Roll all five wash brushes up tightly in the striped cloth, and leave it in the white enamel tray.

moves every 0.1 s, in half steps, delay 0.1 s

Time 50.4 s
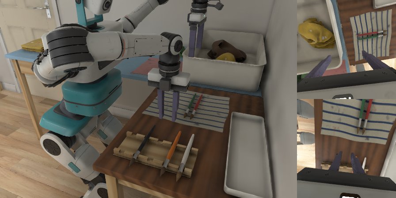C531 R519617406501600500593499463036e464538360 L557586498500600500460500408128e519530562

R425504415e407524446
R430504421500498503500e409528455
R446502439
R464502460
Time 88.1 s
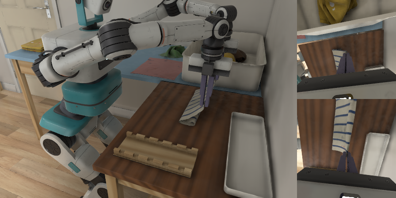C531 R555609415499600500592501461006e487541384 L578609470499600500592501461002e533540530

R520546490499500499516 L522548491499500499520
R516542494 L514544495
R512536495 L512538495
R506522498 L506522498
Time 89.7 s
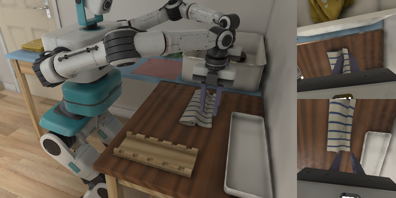C531 R556614414500600500592500461046e488544383 L580614470500600500592500461023e534543530

R429512525501500501500 L431514537501500501540
R449510518 L450510525
R474506510 L475506514
hold
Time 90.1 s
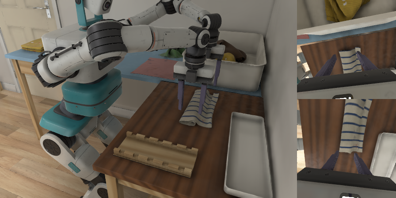C531 R541616419501600500592499461062e480539376 L566616477501600500592499461085e531538543

hold
hold
L499500499
hold
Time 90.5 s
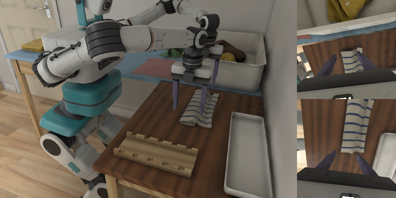C531 R540616420500600500592500461085e480539376 L565616478500600500592500461085e531538544

hold
hold
R500520500500500500483 L501520501500500500483
R500540500 L503540500
R500548500 L503548500
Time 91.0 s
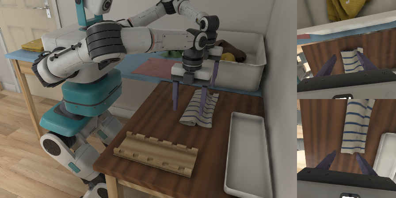C531 R540619420500600500592500461085e481539376 L565619478500600501592500461085e531539543

R500544500 L500542500
R500540500 L500540500
R500534500 L500534500
R500522500 L500520500
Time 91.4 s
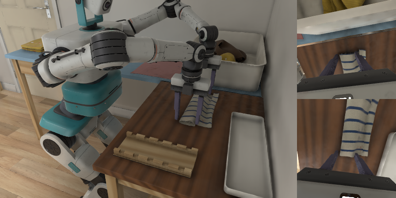C531 R540628420500600500592500461068e482544375 L565628478500600501592500461068e533543543

L500506500
hold
R500502500500500500460 L500500500500500500460
R500502500500500500460 L500500500500500500460
R500500500500500500460 L500500500500500500460
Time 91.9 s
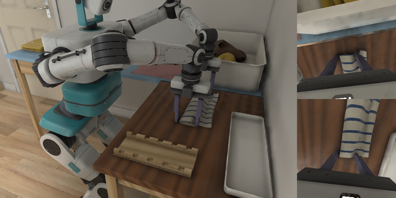C531 R540630420500600500592500461068e483545375 L565630478500600500592500461068e534544543

hold
R500502500501500501460 L500500500500500500490
R500502500501500501490 L500500500500500500490
R500502500500500500493 L500500500500500500490
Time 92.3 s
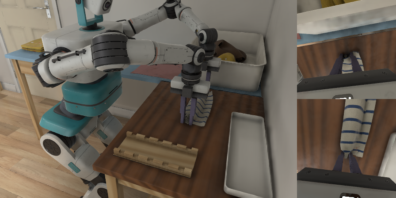C531 R541630420500600500592500461014e483545375 L565630478500600500592500461028e533544543

R500502500500500500493 L500500500500500500490
R500502500500500500493
L500502500500500500491
L500502500500500500491
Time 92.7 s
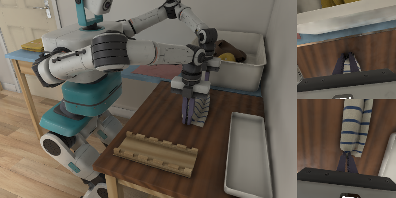C531 R541630420500600500592500461007e483545374 L565630478500600500592500461018e533544543

L500500500500500500495
L500500500500500500495
hold
hold
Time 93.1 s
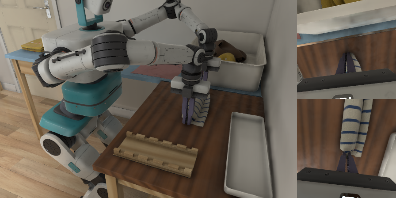C531 R541630420500600500592500461008e483545374 L565630478500600500592500461005e533544543

hold
hold
hold
hold
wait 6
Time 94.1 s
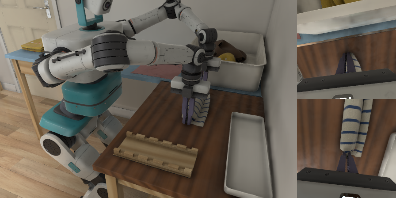C531 R541630420500600500592500461008e483545374 L565630478500600500592500461005e533544543

hold
hold
hold
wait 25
R501482499499500499500 L503480500499500499500e494486500
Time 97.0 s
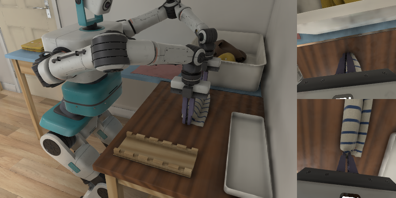C531 R541630420500600500592500461008e483545374 L565630478500600500592500461005e533544543

R501458499 L504458499
R504438499497500497500 L503440497497500497500
R506432498498500494500e485464508 L504434496499500496500
R506428492498500494500e481462506 L506434489499500496500
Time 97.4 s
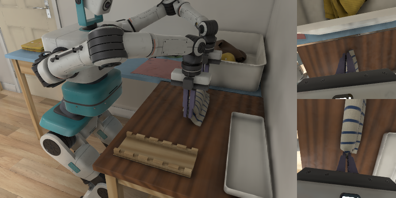C531 R541620419502600499592498461007e481542375 L566620477502600499592497461005e532540544

R507432481498500494500 L506436476498500494500
R511446461496498493500 L507450459498498491500
R512460441496498490500 L509464444495498488500
R515480423495498488500 L510480430494498487500
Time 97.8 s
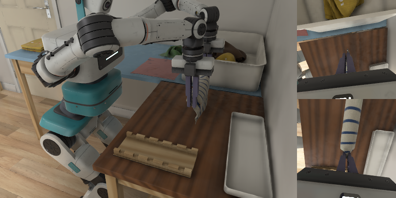C531 R543607413508600497592491462007e477535374 L567608471508600497592492462005e530535541

R515498415494496487500 L509490420492498485500
R515506412492496485500 L510502414495498486500e496490435
R514508410494498487500 L508506413494496487500
R514508410495498488500 L508508413494496487500
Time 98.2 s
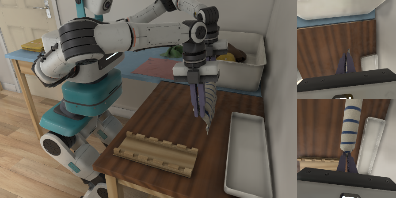C531 R547606394518598493591480465007e469536365 L570606453518598494591481464005e529533528

R515508412495498488500e464514465 L510508414494498487500
R514506410494498487500e464512468 L510506414494498487500
R512504414494498487500e466516471 L509504420494498487500
R511506431496498490500e475516477 L507504432495498488500
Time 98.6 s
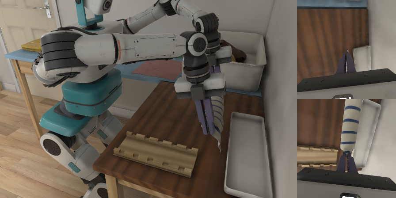C531 R550608375528596490590471467007e462539357 L572608434527596491590471467005e528535512

R509504452496498493500 L504504451495498491500
R504500475 L504502475
R500500494499500499500 L502500493
R500500500
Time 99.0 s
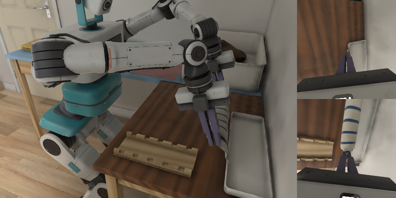C531 R552608366532594489589466469007e458542353 L573608425532594489589466469005e526537503

hold
hold
hold
hold
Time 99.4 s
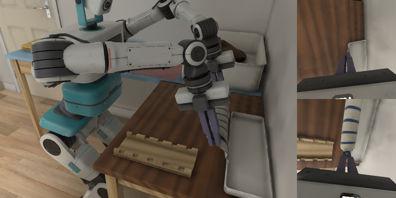C531 R552608366532594488589466469007e458542353 L573608425532594489589466469005e526537503

hold
hold
hold
hold
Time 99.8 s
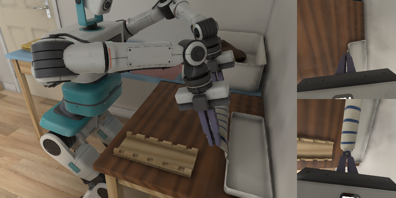C531 R552608366532594488589466469007e458542353 L573608425532594489589466469005e526537503

hold
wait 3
R503502500 L501502499500500497500
R514514495498500494500 L514516495499500493500
R529530488495500488500 L529530488495500488500
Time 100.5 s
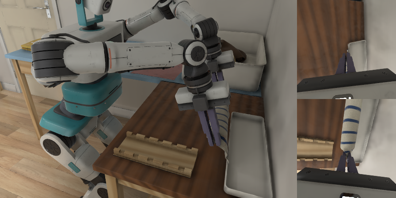C531 R552609366532594488589466469007e458542353 L573609425532594489589466469005e526537503

R539540484495500486500 L541540483492500485500
R546540483495500483500 L546540483494500484500
R549530483497500487500 L548530482495500486500
R548520482498500491500 L548520482496500490500
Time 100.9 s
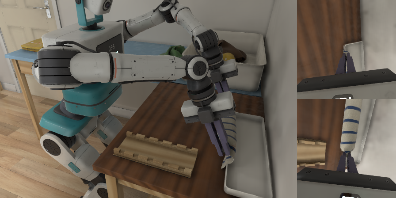C531 R560616363541590485585456470007e460546353 L581616422541590486585456470005e528541501

R549514483496500493500 L549514483496500493500
R546512483496500493500 L546512483498500494500
R533516489 L533516487
R517524493500500497511 L519522491499502499513
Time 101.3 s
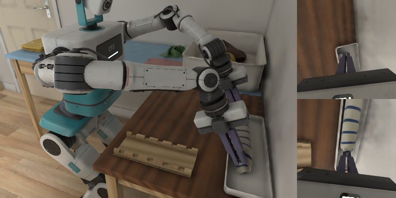C531 R571620359546587483582451471007e467550356 L592620419546587484582451471005e529548496

R510526496 L510526496
R506526498 L506526498
R501514499 L501516499
hold
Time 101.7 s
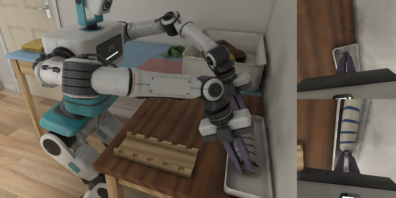C531 R574626358547587483582450471018e469553356 L595626417546587483582451471011e529553494

hold
hold
hold
hold
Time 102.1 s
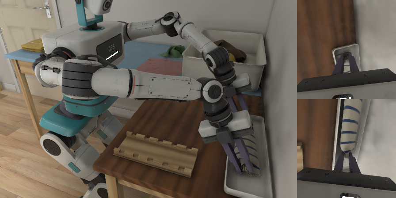C531 R574626358547587483581450471018e469554356 L595626417547587483582450471018e529553494

R491486502e492484499 L491484502
R484470506 L484468506
R478458509 L478458509
R475456508499500501540 L477458510500498500540
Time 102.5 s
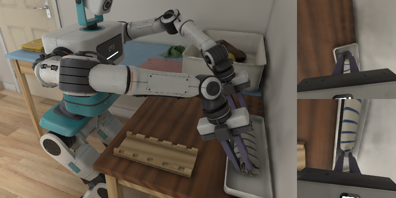C531 R572623359547586483581450471018e468551356 L593623418547587483582450471018e529550496

R474452507500500503540 L475454511501500501540
R471448507502500506540 L474448515501500504540e489458515
R466436506504500507540 L472434519504500507540e486456518
R460426506504500510540 L467426523504500510537
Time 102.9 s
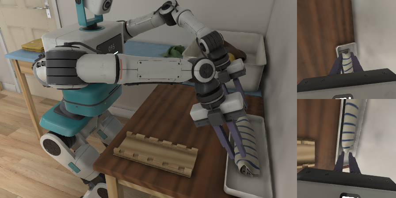C531 R566612360546587483582451471026e463546354 L588613420546587483582451471043e527542500

R463436503504500510532 L470436521504500510500
R474454504504500507500 L478454514504500507500
R487478501 L487478506
L497494503
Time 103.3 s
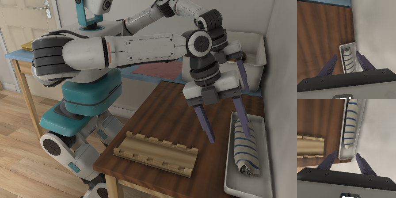C531 R559599361540590486585457469080e458541354 L581599425540590486585457470080e525535503

R500500500 L501500501
hold
hold
hold
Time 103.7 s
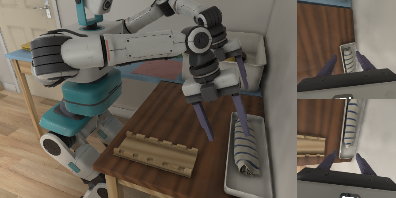C531 R558598361540591486585458469080e458540354 L581598425540591486585458470080e525534504

hold
hold
hold
hold
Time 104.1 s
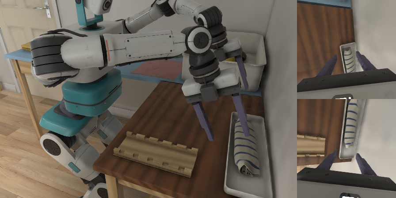C531 R558598361540591486585458469080e458540354 L581598425540591486585458470080e525534504

hold
hold
hold
hold
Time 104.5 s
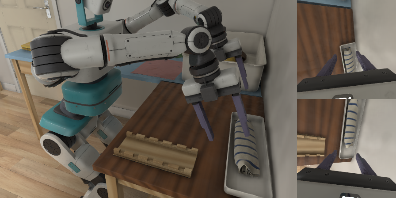C531 R558598361540591486585458469080e458540354 L581598425540591486585458470080e525534504

done
